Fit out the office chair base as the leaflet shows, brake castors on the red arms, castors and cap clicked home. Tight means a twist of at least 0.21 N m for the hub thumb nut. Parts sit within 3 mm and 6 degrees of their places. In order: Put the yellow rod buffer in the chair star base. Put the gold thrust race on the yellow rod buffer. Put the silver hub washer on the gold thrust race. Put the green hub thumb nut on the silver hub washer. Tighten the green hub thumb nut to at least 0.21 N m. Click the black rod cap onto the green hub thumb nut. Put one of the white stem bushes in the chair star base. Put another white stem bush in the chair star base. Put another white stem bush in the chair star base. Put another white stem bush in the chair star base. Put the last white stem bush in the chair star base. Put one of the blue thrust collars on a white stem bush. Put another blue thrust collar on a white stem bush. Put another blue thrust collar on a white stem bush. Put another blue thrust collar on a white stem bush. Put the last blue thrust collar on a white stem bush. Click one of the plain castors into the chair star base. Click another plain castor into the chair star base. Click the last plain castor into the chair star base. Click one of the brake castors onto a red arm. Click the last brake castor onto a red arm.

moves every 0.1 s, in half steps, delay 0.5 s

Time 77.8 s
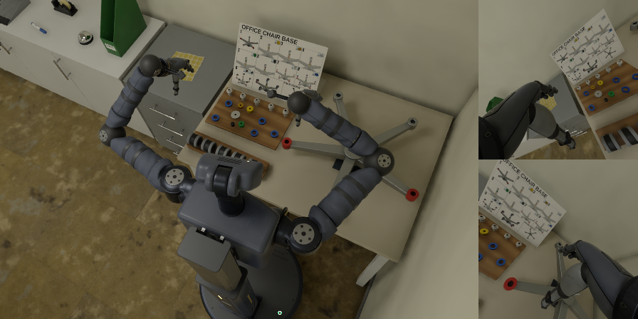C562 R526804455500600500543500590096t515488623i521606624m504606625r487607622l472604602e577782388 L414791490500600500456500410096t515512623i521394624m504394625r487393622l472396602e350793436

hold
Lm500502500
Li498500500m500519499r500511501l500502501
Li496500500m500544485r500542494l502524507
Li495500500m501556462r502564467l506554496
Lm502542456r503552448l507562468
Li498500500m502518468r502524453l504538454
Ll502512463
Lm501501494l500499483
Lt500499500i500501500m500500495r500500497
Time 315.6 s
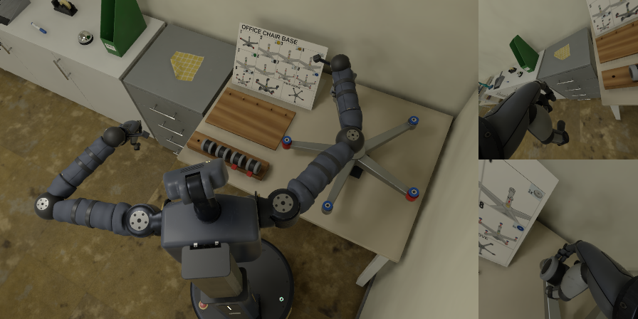C562 R567840505489597479554524581062t515508624i523585626m507585626r490540566l478539560e561794415 L363827449500600500500500400028t516483607i516423607m506457574r490460566l479461560e308790367

R419454504
R391476503500498500500
R378496500
R373504496500498502500
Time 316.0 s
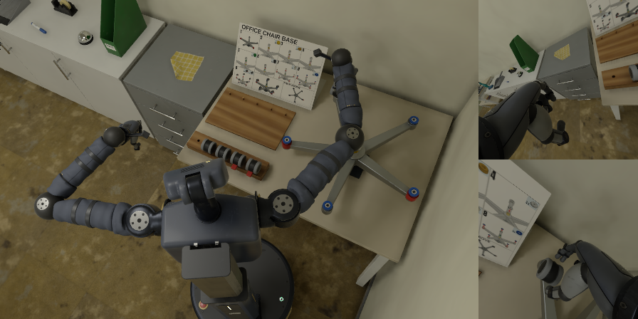C562 R566829506489597479554524581062t515508624i523585626m507585626r490540566l478539560e559789416 L364827449500600500500500400028t516483607i516423607m506457574r490460566l479461560e308790367

R374510490
R373512484502498502500
R374514480e471498521
R376516476500498500500e464494525
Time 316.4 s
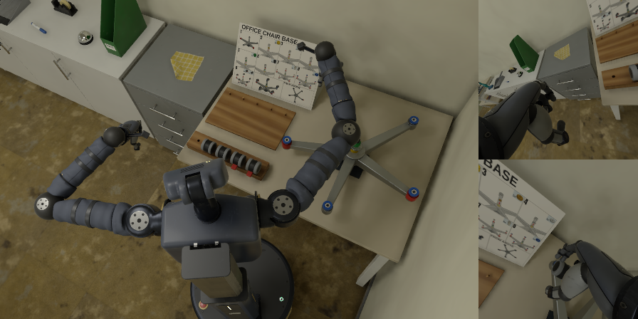C562 R545823506490597479553523581062t515508624i523585626m507585626r490540566l478539560e556787419 L363827449500600500500500400028t516483607i516423607m506457574r490460566l479461560e308790367

R377518471
R378520467500498500500
R380520465
R383522460500498502500
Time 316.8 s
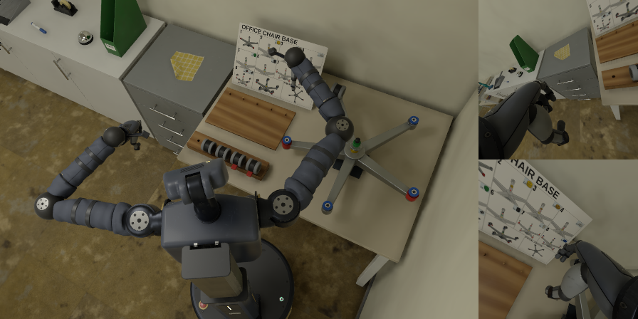C562 R518826504489597480553522582062t515508624i523585626m507585626r490540566l478539560e550787424 L363827449500600500500500400028t516483607i516423607m506457574r490460566l479461560e308790367

R382524456500498502500
R384524454
R387526449500498500500
R388528445
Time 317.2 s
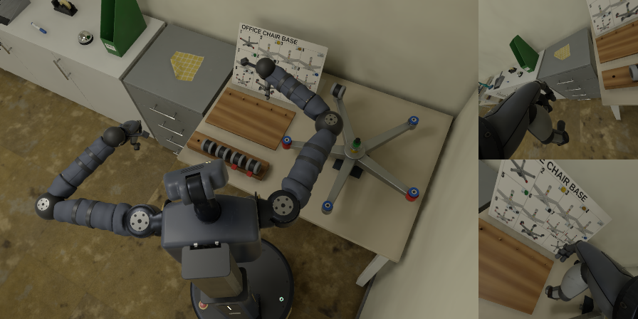C562 R492830497490598480552522583062t515508624i523585626m507585626r490540566l478539560e542787429 L363827449500600500500500400028t516483607i516423607m506457574r490460566l479461560e308791367

R390530441500498500500
R393530438502498502500
R397532435
R401536433500498500500
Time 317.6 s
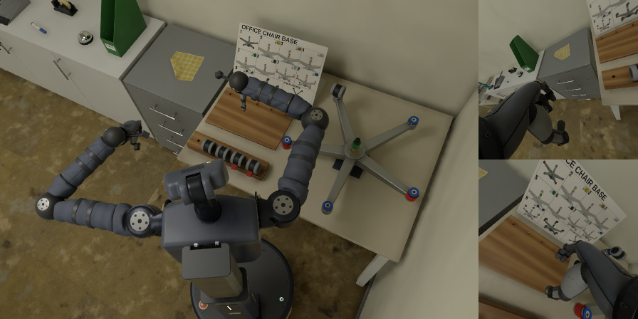C562 R467835488490598481551522583062t515508624i523585626m507585626r490540566l478539560e530789435 L363827449500600500500500400028t516483607i516423607m506457574r490460566l479461560e308791367

R409540435500496500500
R424540440
R447536453
R468528469
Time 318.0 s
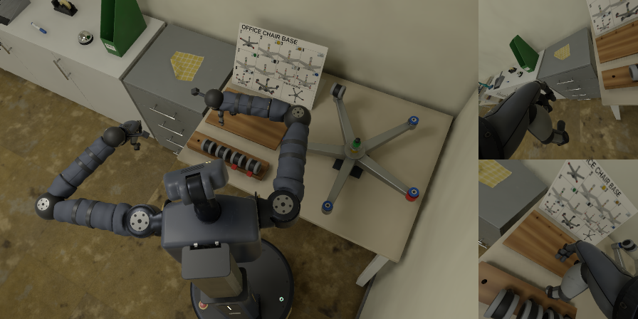C562 R444842475490598482550521584062t515508624i523585626m507585626r490540566l478539560e514791439 L363827449500600500500500400028t516483607i516423607m506457574r490460566l479461560e308791367

R485518484
R495508495
hold
hold
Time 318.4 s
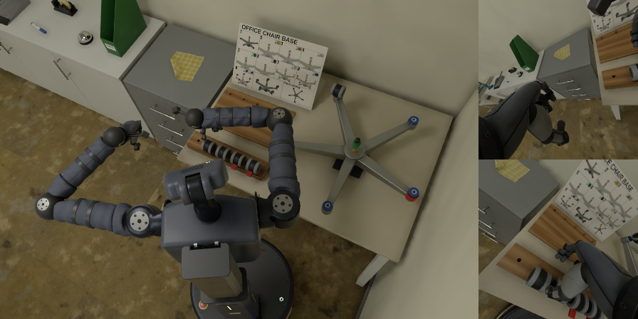C562 R428850462490598482548520585062t515508624i523585626m507585626r490540566l478539560e501795440 L363827449500600500500500400028t516483607i516423607m506457574r490460566l479461560e308791367

R502512500t500501501
R502526500t500501501
R502544500t500501500
R500554502
